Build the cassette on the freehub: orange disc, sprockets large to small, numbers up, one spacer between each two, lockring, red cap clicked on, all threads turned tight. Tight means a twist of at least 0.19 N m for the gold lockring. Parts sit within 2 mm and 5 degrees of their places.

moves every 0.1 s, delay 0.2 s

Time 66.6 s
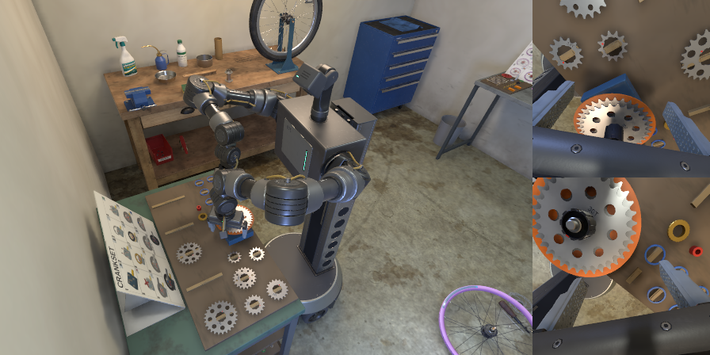C543 R473731465499600491400500507090e443643521 L480731419503599514402500519110e524636374

R483542505504496501500 L499500444496502500500e516505485
R493542502 L499500445496502501500e515509484
R499537501 L500500445496502501500
R500529500 L500501444496503501500e511509488
R500517500 L500502445496503501500e509511489
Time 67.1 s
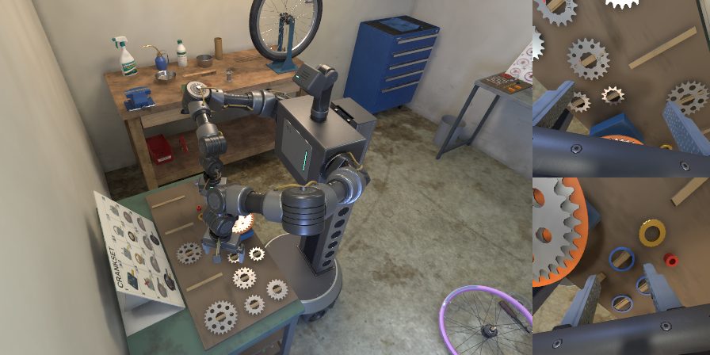C543 R460744469500600500400500498054e440652521 L480728394502600509403500523110e534636367

R500508500500500500500 L499506446496502501500
L499517451496502501500
L500528458496502501500e499526490
L500538472
L500542485
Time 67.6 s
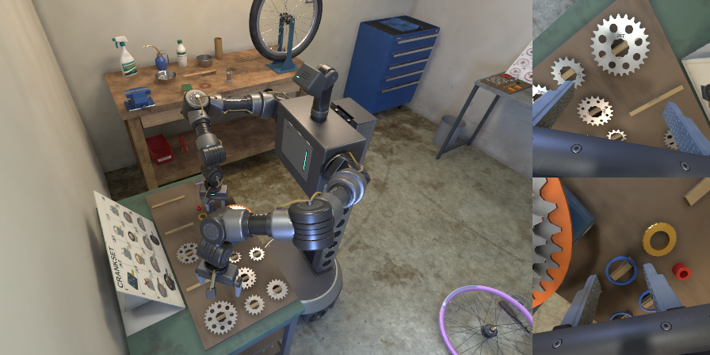C543 R460755469500600500400500498054e439659519 L480731364501600503404500528110e538641362

L499541496e496531493
L499537500e496531494
L500527501
L500515500
L500506501
